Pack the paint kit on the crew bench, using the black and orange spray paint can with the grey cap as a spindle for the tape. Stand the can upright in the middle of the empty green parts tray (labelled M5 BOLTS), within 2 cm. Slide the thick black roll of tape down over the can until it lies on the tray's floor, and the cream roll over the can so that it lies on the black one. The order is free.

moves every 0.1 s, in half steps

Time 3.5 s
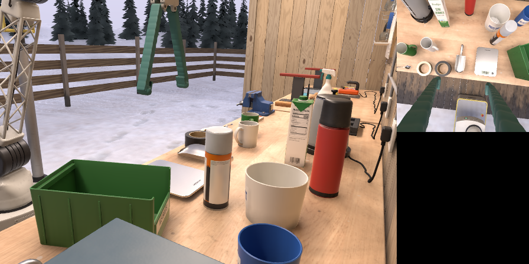C516 R477541504500600500448500414190e353453534

R500500500500500500460
R502496486499500497460
R506494466497500495460
R512490441496500492500
R517488419493500489500
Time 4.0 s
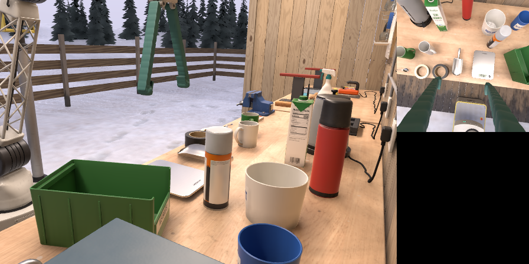C516 R479539495504600499449501414181e353453532

R520484404490500486460
R523480394488500484460
R525480388488500484460
R523482388486500483460
R525482388486502483460
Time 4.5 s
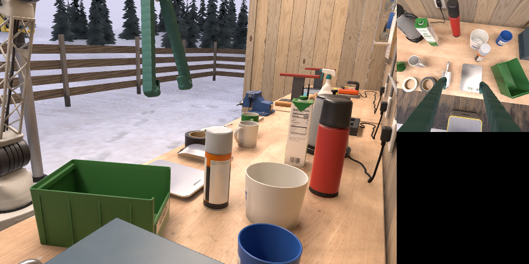C516 R485535467517598491449501414137e350453526

R527484389486502483462
R532490386486500483500
R535494389486500483500
R540502393488500486500
R547514397490502486500
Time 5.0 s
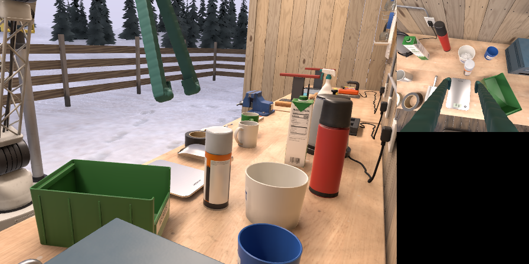C516 R494533438529594484449501414103e351454519

R551526413491502489500
R552532437
R547534458493500496500
R535532475
R518516489
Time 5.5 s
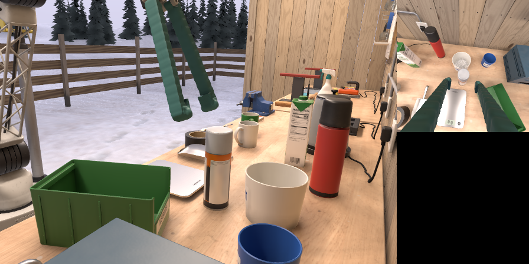C516 R505541425533592480449500414103e360459511

R508508496
hold
hold
R502502501
R508516496
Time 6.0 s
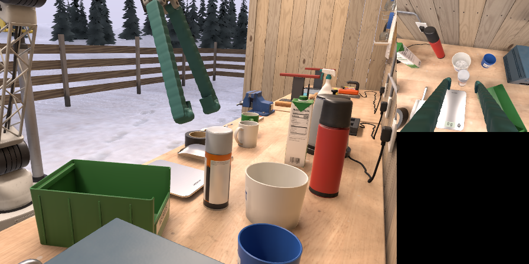C516 R506542424534592479448500414103e360459511

R518536491
R526558485
R529572482
R531582481
R531582481
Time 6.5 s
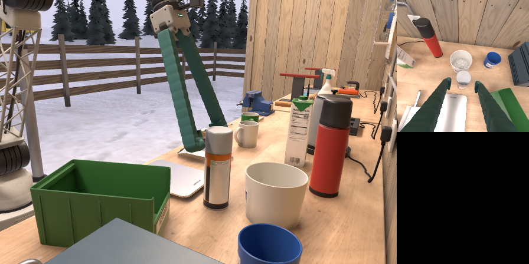C516 R513559420533592480448500414103e366462508

R528574484
R523566486
R518548489
R513538492
R508520496
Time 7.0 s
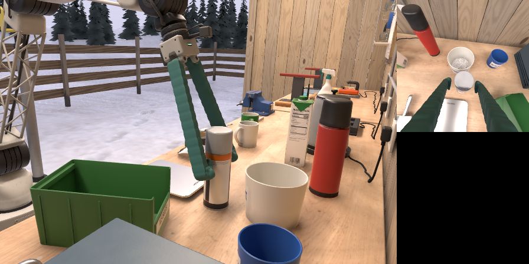C516 R518574417533592480448500414103e372466504

hold
hold
hold
R500500500500500500460
R500500500500500500460
R500500500500500500460
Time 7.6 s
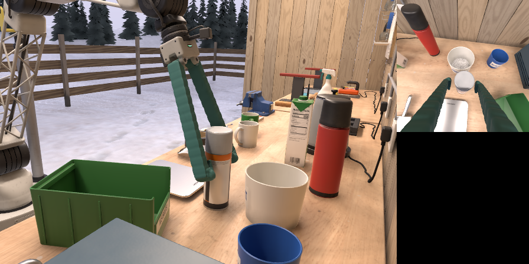C516 R518574417534592479448500414100e372466504

hold
R498500499500500500460
R498500499500500500466
hold
hold
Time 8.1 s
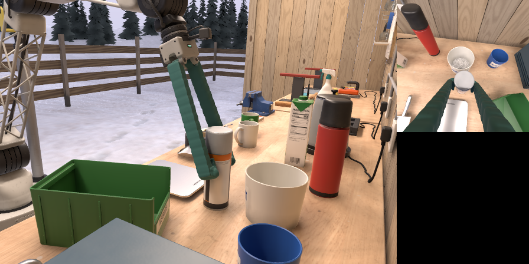C516 R518574417534592479448500414067e372466504

hold
hold
hold
hold
R498480499500506500500
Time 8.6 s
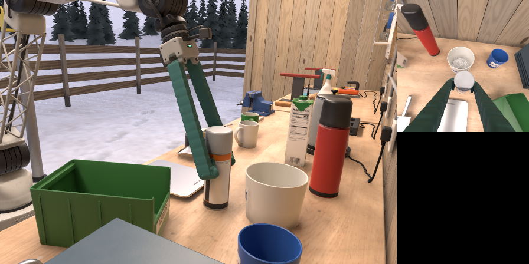C516 R518574417534592479448500415066e372466504

R496458501500512500500
R492430504500520500500
R488414505500526500500
R483402501500530500500
R476400497501534498500
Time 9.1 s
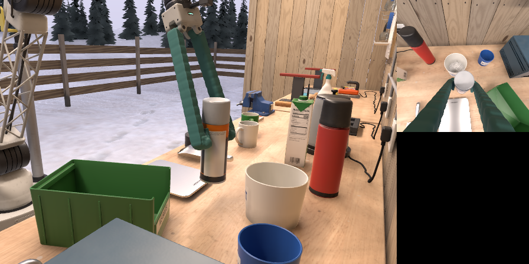C516 R515554417528592473431500428066e373465507

R466410489501536498500
R454420481498536499500
R445436474497538501500
R436446469500538500500
R430456463500538500500
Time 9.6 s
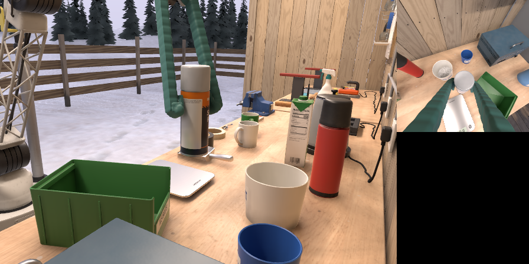C516 R501536411518592465411501455066e372464508

R421464458500538500500
R416474454499538502500
R411482451499536502500
R409486448499538502500
R408488446499538502500
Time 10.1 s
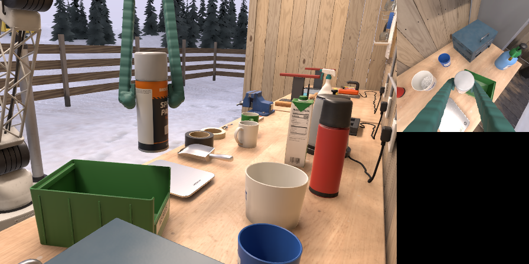C516 R479530399506592462401501487066e367463506

R409490448499538502500
R411496449497536501500
R427510458497530501500
R447526469499522504500
R471534485
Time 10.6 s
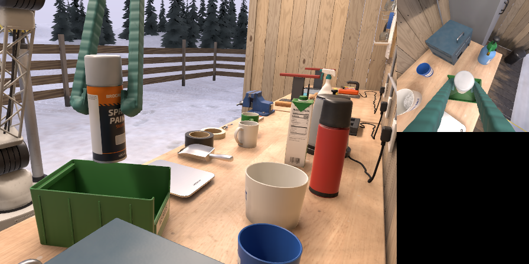C516 R460533388495592461401500513066e363462502

R491530495499504502500
R498516499
R499504502
hold
hold
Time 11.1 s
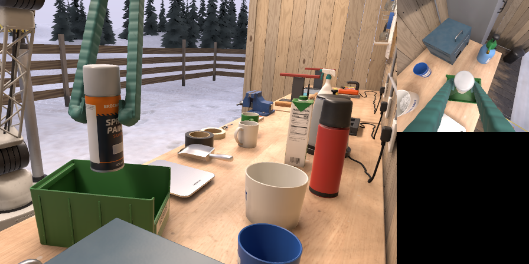C516 R460537388494592461401500514066e362462503

R497522501504500499500
R496548505509500499500
R497574503
R499584504504500499500
R501592503502498501500
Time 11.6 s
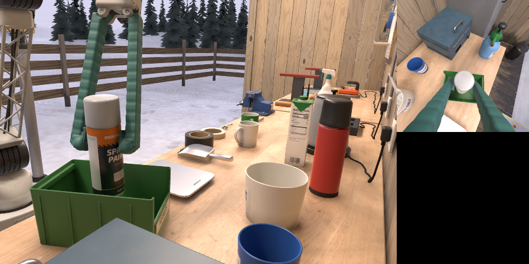C516 R459554388495594465401500514066e361462502

R499588502
R499574502
R499558502
R500544500
R500532500
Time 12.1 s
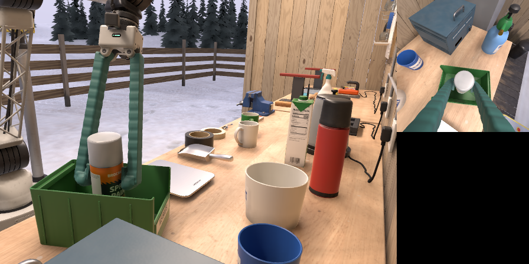C516 R459571388495594465401499513066e361462501

hold
R500502500
R500500500
hold
R500502500500500500515
hold
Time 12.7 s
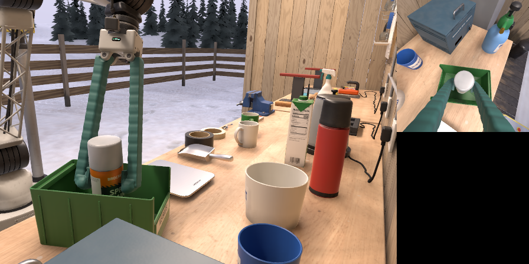C516 R459573389495594465401499513066e362462501

hold
hold
hold
hold
hold
hold
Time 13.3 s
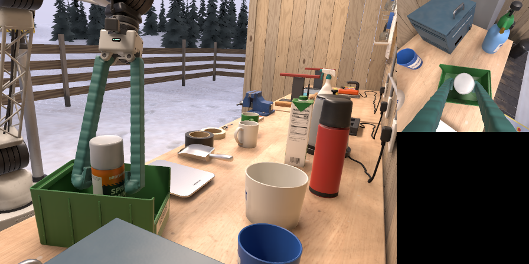C516 R459573389495594465401499513081e362462501

R500480500500500500540
R500456500500500500540
R500430500500500500540
R500416500500500500540
R500404506500500500540
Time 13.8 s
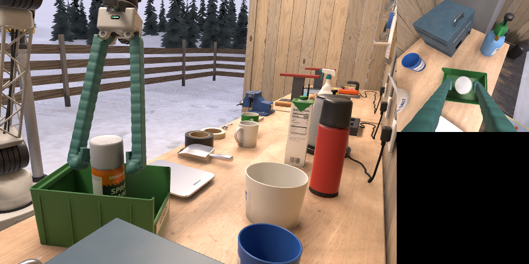C516 R459560388495594465401500513094e361462501

R505400516500500500540
R515414545502500501534
R525438573504502499500
R532470592506502500500
R533494601508500501500
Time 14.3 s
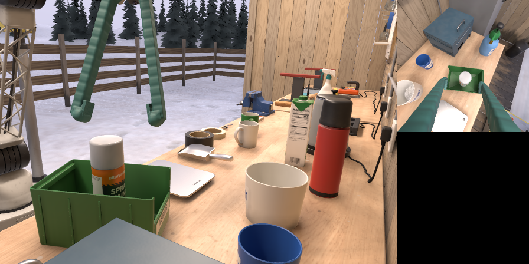C516 R463541400496594467401500514134e362461506

R534510603508500501500
R534510605509500499500
R536510604511500497500
R536512604511500497500
R536514604511500499500
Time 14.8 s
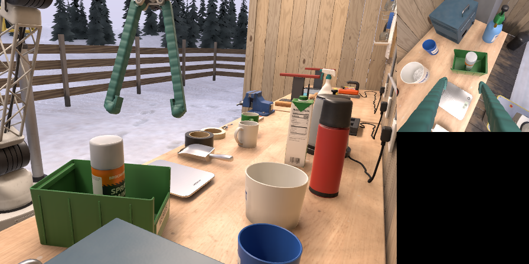C516 R473543430496596473401500514137e364459515

R536512606511500499500
R536510604513500498500
R534510603511500497500
R535510601511500497500
R536510604511500497500
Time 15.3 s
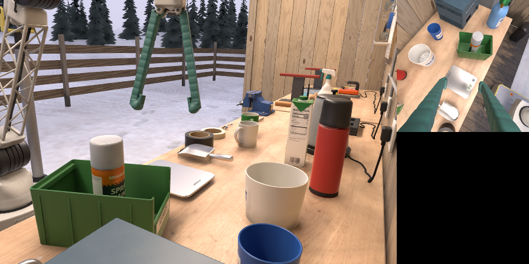C516 R483546458497598480401500514137e366459523

R536512604511500497500
R536512606511500497500
R534510603511500499500
R535510601511500499500
R537512602511500497500
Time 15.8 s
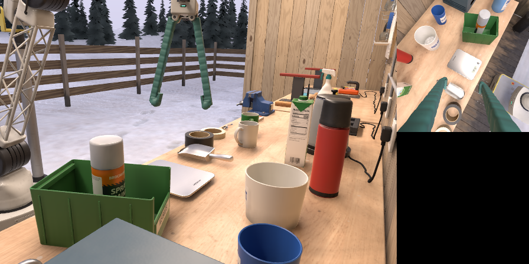C516 R493549485498599487401500514137e371460530

R535512601511500497500
R536514604513500498500
R534518603511500497500
R533526601511500497500
R532534596511500499500
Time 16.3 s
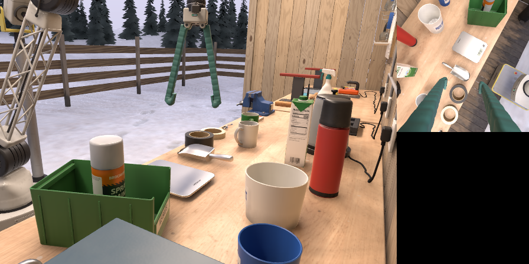C516 R502554513499600494401500514137e376462537

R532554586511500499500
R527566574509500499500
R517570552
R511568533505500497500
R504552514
